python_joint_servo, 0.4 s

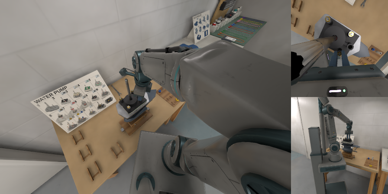R joints 9 -13 45 127 16 59 -59, 286 234 314, 1 11 -99, 100 -6 0, 12. Torso joints 463. Base. Head 9 55. Camera -5 161 739, 57 9 -82, 15 -99 0
arm.servo_j([0.155, -0.226, 0.788, 2.219, 0.287, 1.027, -1.024])
arm.gripper.move(0.012)
torso.move(0.463)
base.move(0.000, 0.000, 0.000)
head.move(0.153, 0.958)

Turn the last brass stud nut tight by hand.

arm.servo_j([0.360, -0.340, 0.966, 2.233, 0.342, 1.019, -0.284])
arm.gripper.move(0.009)
torso.move(0.464)
